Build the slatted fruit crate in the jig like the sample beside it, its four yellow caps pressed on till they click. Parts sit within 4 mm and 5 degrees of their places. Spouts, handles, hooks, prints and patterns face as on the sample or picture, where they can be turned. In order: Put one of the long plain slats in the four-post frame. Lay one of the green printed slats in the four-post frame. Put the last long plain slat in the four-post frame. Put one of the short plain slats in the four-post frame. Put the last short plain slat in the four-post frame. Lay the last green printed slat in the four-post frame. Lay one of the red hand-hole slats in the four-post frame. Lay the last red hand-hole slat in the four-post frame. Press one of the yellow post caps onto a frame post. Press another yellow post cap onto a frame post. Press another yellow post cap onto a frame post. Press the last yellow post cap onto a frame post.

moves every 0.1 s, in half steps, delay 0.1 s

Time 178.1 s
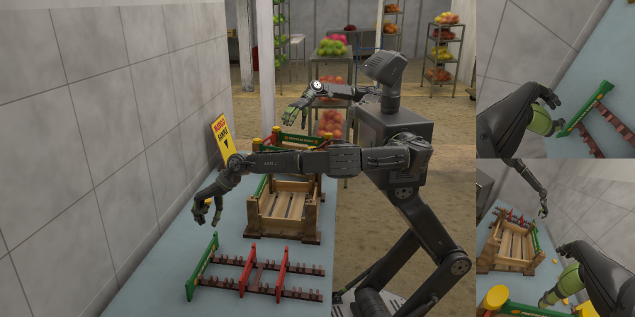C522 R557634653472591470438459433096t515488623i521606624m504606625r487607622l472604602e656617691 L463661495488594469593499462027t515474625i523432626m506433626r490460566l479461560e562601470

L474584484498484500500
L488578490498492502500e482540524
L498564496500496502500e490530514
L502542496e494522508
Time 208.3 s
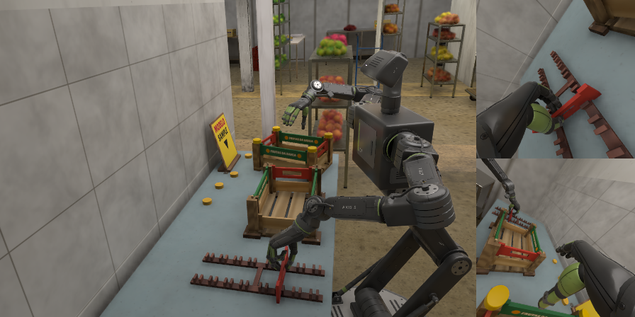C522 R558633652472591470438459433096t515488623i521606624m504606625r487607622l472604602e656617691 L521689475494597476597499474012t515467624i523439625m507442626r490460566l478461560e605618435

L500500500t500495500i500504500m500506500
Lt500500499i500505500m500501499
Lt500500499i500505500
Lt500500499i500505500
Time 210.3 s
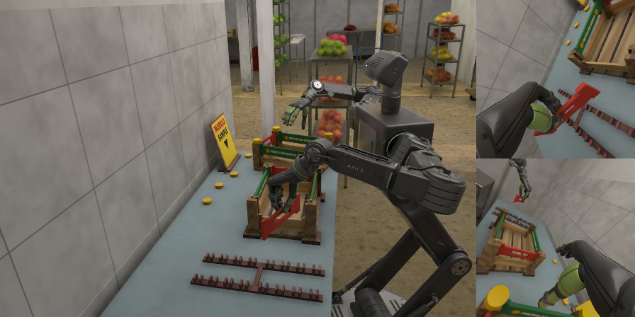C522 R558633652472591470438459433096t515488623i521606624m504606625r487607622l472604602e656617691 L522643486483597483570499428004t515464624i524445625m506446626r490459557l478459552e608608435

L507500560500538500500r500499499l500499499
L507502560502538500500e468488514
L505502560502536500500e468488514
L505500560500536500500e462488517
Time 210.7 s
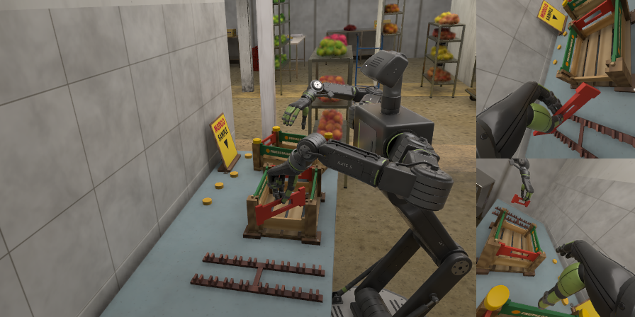C522 R558633653472591470438459433096t515488623i521606624m504606625r487607622l472604602e656617691 L523643500479597488546499411004t515464624i524445625m507446625r490458556l478458551e601606437

L507502560500538500500
L507500560502538500500
L507502560500538500500
L507502558500536500500
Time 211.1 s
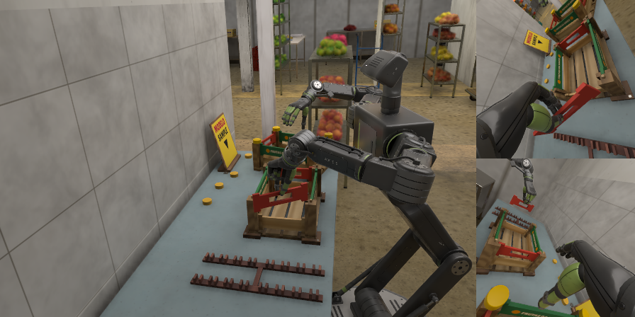C522 R558633653472591470438459433096t515488623i521606624m504606625r487607622l472604602e656617691 L525643514477597495519500402004t515464624i524445625m507446625r490458556l478458551e592604441

L507500556500536500500
L505500554500536500500
L505500550502530500500e462492529
L505500540502526500500e468492528
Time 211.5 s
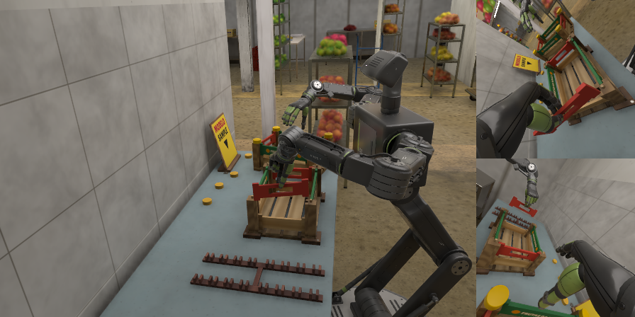C522 R558633653472591470438459433096t515488623i521606624m504606625r487607622l472604602e656617691 L526644527476597501491499400004t515464624i524445625m507446625r490458556l478458551e582604448

L504500528500520500500e476500520
L504500518500512500500
L502498508500506500500
L502498502
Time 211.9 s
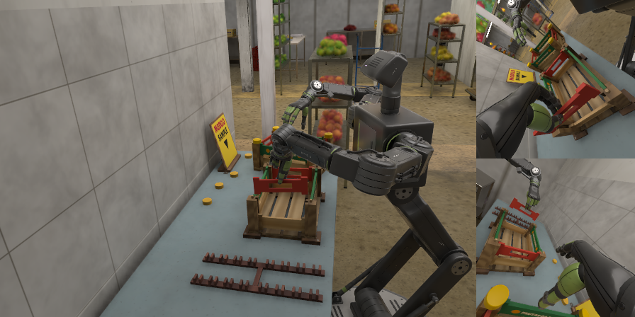C522 R558634653472591470438459433096t515488623i521606624m504606625r487607622l472604602e656617691 L526644535477597505476500403004t515464624i524445625m507446625r490458556l478458551e576603452

hold
hold
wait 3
L502498496
hold
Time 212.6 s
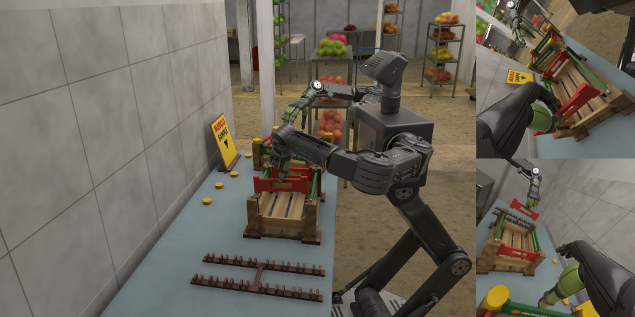C522 R558633653472591470438459433096t515488623i521606624m504606625r487607622l472604602e656617691 L527644535477597506475500403004t515464624i524445625m507446625r490458556l478458551e576603453

hold
hold
L504506500502506510500
L508512500502510520500
L510518498502508518500
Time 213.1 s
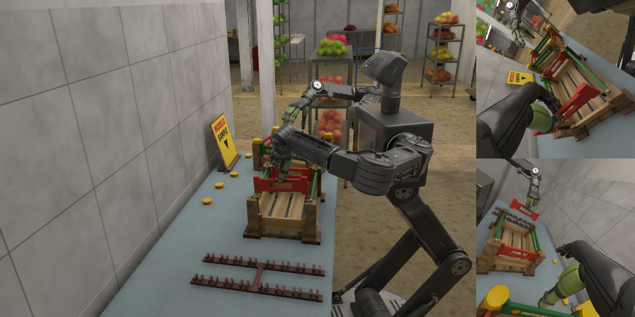C522 R557634653472591470438459433096t515488623i521606624m504606625r487607622l472604602e656617691 L527645535475596506473499404004t515464624i524445625m507446625r490458556l478458551e577604452

L508520496502502512500
L504518496502500506500
L502514498
L500510502500498500500
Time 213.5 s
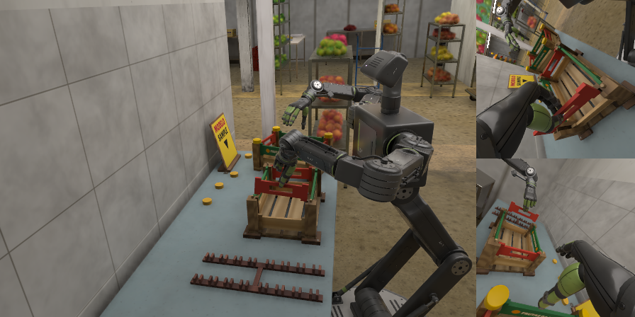C522 R558633653472591470438459433096t515488623i521606624m504606625r487607622l472604602e656617691 L528649535465593509470498405004t515464624i524445625m507446625r490458556l478458551e579606449

L502508502500496500500
L502510500
L502512496
L502510494500500498500
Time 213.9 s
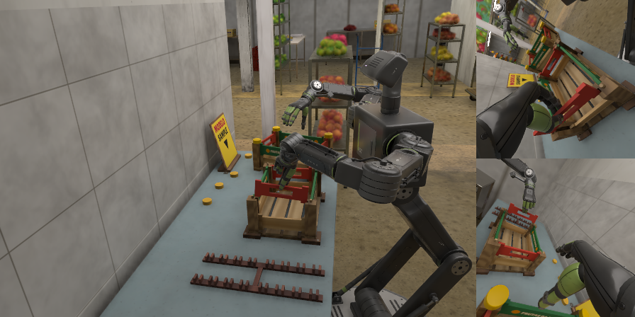C522 R558633653472591470438459433096t515488623i521606624m504606625r487607622l472604602e656617691 L528651536465593508472498404004t515464624i524445625m507446625r490458556l478458551e579607449

L504508496500500494500
L502506500498502494500
L500504502498504494500
L498504500498502494500
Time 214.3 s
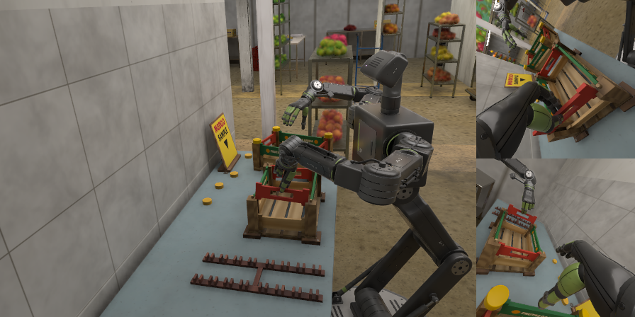C522 R558633653472591470438459433096t515488623i521606624m504606625r487607622l472604602e656617691 L528654535468594508471498404004t515464624i524445625m507446625r490458556l478458551e578608449

L496504498498500494500
L496506498498498494500
L496506498498498494500t500485495m499510495r500499500
hold
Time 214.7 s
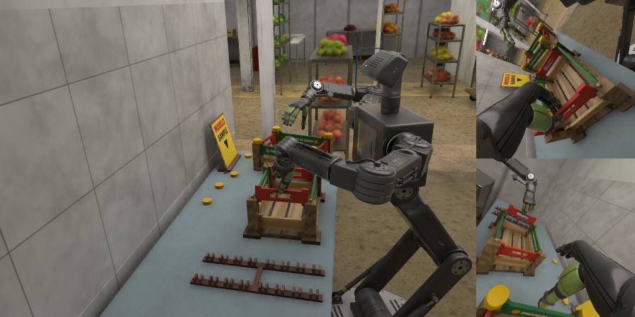C522 R558633653472591470438459433096t515488623i521606624m504606625r487607622l472604602e656617691 L528655536473596506470498404004t515464624i524445625m507446625r490458556l478458551e576609451

hold
hold
L500510500
L500524500e496502504
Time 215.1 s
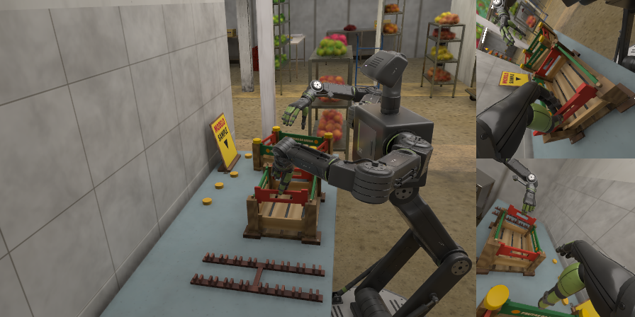C522 R558634653472591470438459433096t515488623i521606624m504606625r487607622l472604602e656617691 L527656536474596506471498404004t515465624i524445625m507446625r490457556l478458551e576609452

L500538500498502500500
L500542498
L500540498500500500500
L500532498
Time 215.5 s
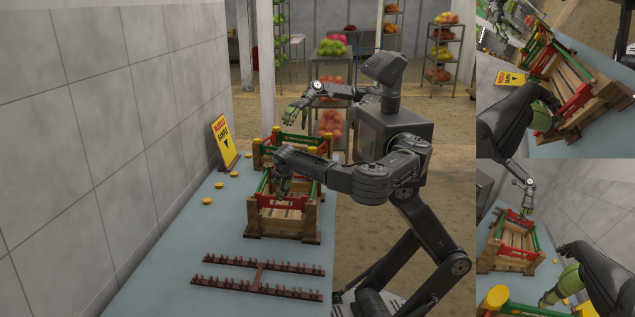C522 R558633653472591470438459433096t515488623i521606624m504606625r487607622l472604602e656617691 L527663536474597505470497405004t515465624i524445625m507446625r490457556l478458551e575611452

L500518498
hold
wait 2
Rr500499500
Ri501500500m501500500r500480501l501492504
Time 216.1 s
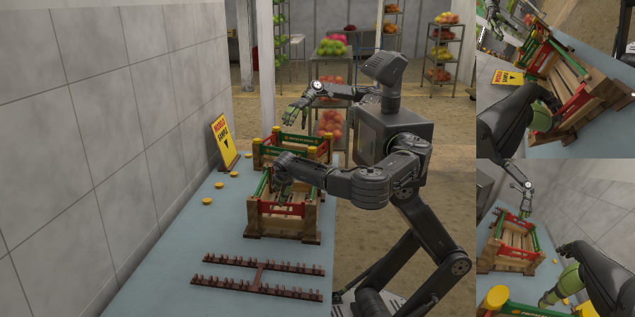C522 R558633653472591470438459433096t515488623i521606624m504606625r487607622l472604602e656617691 L527668536474596505470497405004t515465624i524445625m507446625r490457556l478458551e575613452

Ri502500500m502500500r501448487l503463506
Rr502437457l507439486
Ri502500500r502457447l506445457
Rr502485460l504473453
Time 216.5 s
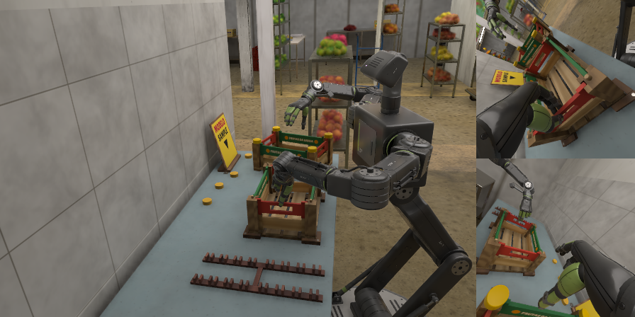C522 R558633653472591470438459433096t515488623i523605624m506606625r488555608l474566608e656617691 L527668536474596505470497405004t515465624i524445625m507446625r490457556l478458551e575613452

Rr501498486l501496471
Rr500500498l500501493
R496498498t500505501i500493501m500494500r500500497l501500497 Lt500489497i498505498m499508496
R476502496502502498500t500512501i500485501m500488500l500500498 Lt500496499i499502499m500503499
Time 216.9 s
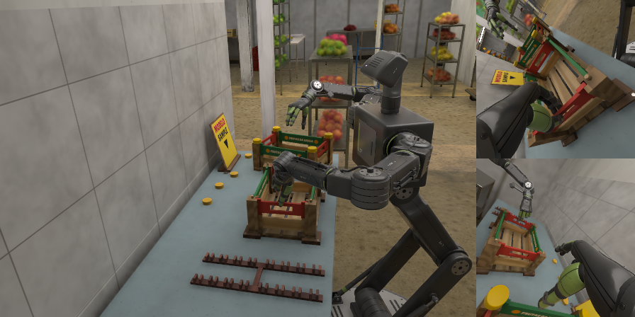C522 R558633653472591470438459433096t515488623i524605624m506606625r490539570l479539562e656617691 L527668536474596505470497405004t515465624i524445625m507446625r490457556l478458551e575613452

R452506493504506496500t500512501i500486501m500488500 L500498498t500501500i500499500m500499500
R426510489504510494500t500513500i500489500m500488500 L498498498t500503500i501497500m500497500
R408512487506512492500t500512500i500496500m500488500 L500494498t500505500i501495500m500495500
R400512487508512490500t500506500i500496500m500494500 L500474498t500511499i500488500m500486499r500502503l500502504
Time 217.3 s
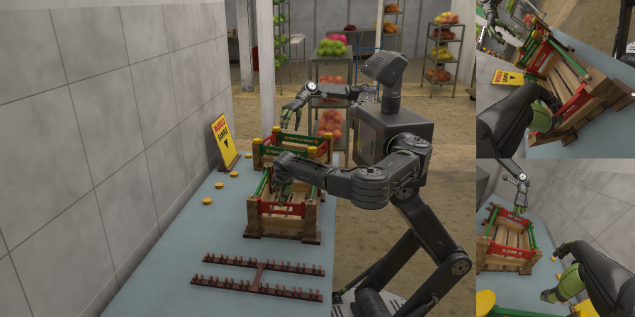C522 R548635652474593473434463435075t515501624i524590626m506593625r490540566l479539560e646614695 L527668536474596505470497405008t515467625i524443625m507444626r490457556l478458551e575613452

R398512487508514490500t500505500i500496500m500495500 L502450498t500506500i500490501m499489500r500502506l500501503
R398512485506514492500m500497500 L502426494502498498500i500494500r500501504l501502506e506464500
R400512485506514492500t500504500i499500500m500498500 L500414484504496498500i500499500m499499500r500500502
R400512487508514492500t500509500i500497500m500495500r500501498l500501498 L493428456510488494500r500500502l500500503
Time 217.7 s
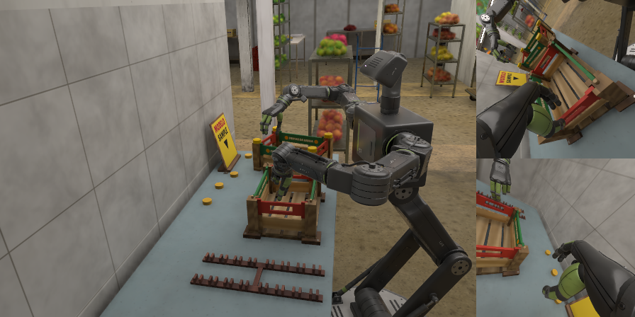C522 R525639649479596480425472440061t515509624i524585626m506585625r490540566l479539560e621614700 L527658535475597505471498404027t515474624i524433626m507432625r490459561l478460554e575609452

R400512487508514492500t500503500i500499500m500498500r500501500l501500500 L483454426516480488500l500500502
R400514485508514492500t500498500m501500500 L477478410520478486500r500500502l500500502
R398514485508514492500r500500501l500500501e393518463 L477490406522476486500r500500502l501501502e546518467
R400520487508514492500e399508457 L477494408522476486500r500500502
